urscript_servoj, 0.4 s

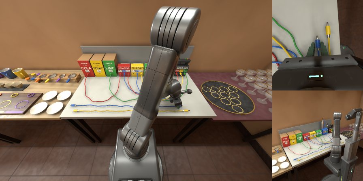R joints 36 30 123 -61 24 111, 315 -325 15, -1 -43 -90, -100 2 0, 19. Torso joints 397. Base. Head 0 46. Camera -89 -1 600, 70 0 -72, 0 -100 0
servoj([0.6368, 0.5259, 2.1423, -1.0673, 0.4102, 1.9355])
rq_move(211)
set_torso([0.397])
set_base([0.000, 0.000, 0.0000])
set_head([-0.0025, 0.7993])

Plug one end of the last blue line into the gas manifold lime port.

servoj([0.6299, 0.4997, 2.1389, -1.0123, 0.4199, 1.8612])
rq_move(255)
set_base([0.000, 0.000, -0.0001])
